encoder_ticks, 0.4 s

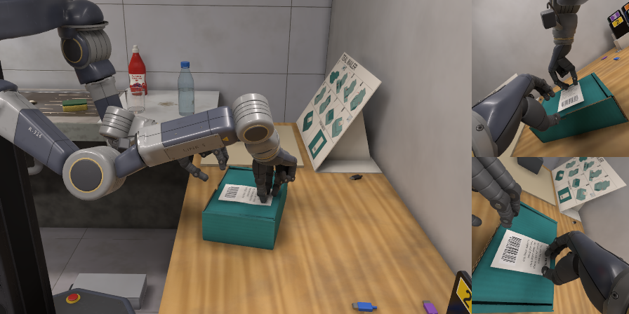R joints -1 66 -20 43 51 -87 -58, 631 -21 885, 1 0 -100, 23 97 1, 22, tips 16 30 124, 23 66 125, 6 66 125, -10 41 65, -21 39 58. L joints -10 20 -46 107 -52 -82 59, 500 4 912, 61 8 -79, -77 -16 -61, 35, tips 15 -22 124, 23 -72 125, 7 -72 125, -10 -40 66, -22 -39 60. Torso joints 508. Base. Camera 769 -844 1335, -23 89 -40, 97 25 1
2041,2795,1821,2540,2631,1056,1386,22,16,30,124,23,66,125,6,66,125,-10,41,65,-21,39,58,1938,2271,1524,3261,1462,1115,2717,35,15,-22,124,23,-72,125,7,-72,125,-10,-40,66,-22,-39,60,508,0,0,2048

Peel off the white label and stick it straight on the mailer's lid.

2043,2785,1819,2570,2626,1041,1405,25,16,26,125,24,67,126,6,67,125,-10,41,65,-21,39,58,2049,2158,1560,3444,1499,1179,2552,36,15,-21,124,23,-72,125,7,-72,125,-10,-41,66,-22,-39,60,508,0,0,2048
